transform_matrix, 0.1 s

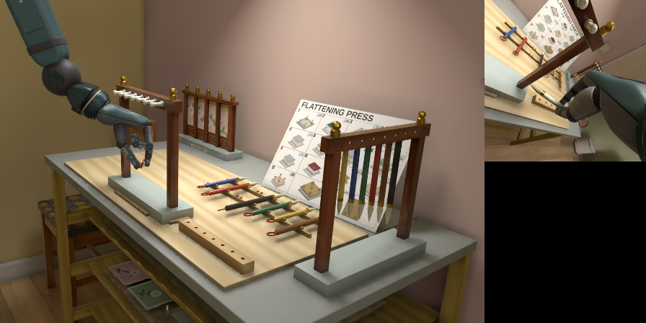R 496 425 180, 31 5 -95, 52 83 22, 0, tips 15 36 124, 16 56 125, 6 45 62. Base. Camera 1279 -151 462, -63 73 -28, 75 66 5
matrix: -0.796 0.518 0.312 0.496 0.558 0.828 0.051 0.425 -0.232 0.215 -0.949 0.180; gripper: 0.000; thumb: 0.015 0.036 0.124; index: 0.016 0.056 0.125; middle: 0.006 0.045 0.062
base: 0.000 0.000 0.000

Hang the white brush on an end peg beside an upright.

matrix: -0.807 0.308 0.504 0.481 0.396 0.915 0.075 0.430 -0.438 0.260 -0.860 0.189; thumb: 0.016 0.048 0.120; index: 0.018 0.045 0.121
